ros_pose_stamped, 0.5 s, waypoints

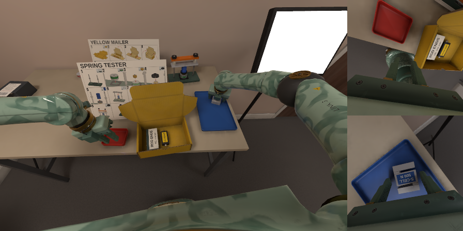R 644 -358 26, 33 -21 -92, -51 -86 1, 73. L 395 200 129, 1 -23 -97, 1 -97 24, 30. Base. Head -9 53. Camera 133 -11 585, 60 -9 -80, -15 -99 0
right_pose: {position: {x: 0.6442, y: -0.3577, z: 0.0260}, orientation: {x: 0.945, y: -0.259, z: 0.189, w: 0.058}}
right_gripper: {position: 0.0731}
left_pose: {position: {x: 0.3947, y: 0.2003, z: 0.1292}, orientation: {x: 0.993, y: 0.004, z: 0.005, w: 0.118}}
left_gripper: {position: 0.0300}
base: {forward: 0.0000, left: 0.0000, turn_left: 0.000}
head: {pan: -0.150, tilt: 0.921}

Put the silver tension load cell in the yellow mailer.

right_pose: {position: {x: 0.6451, y: -0.3577, z: 0.0239}, orientation: {x: 0.945, y: -0.259, z: 0.190, w: 0.058}}
right_gripper: {position: 0.0380}
left_pose: {position: {x: 0.3950, y: 0.2003, z: 0.1292}, orientation: {x: 0.993, y: 0.004, z: 0.005, w: 0.118}}
base: {forward: 0.0001, left: 0.0000, turn_left: 0.000}
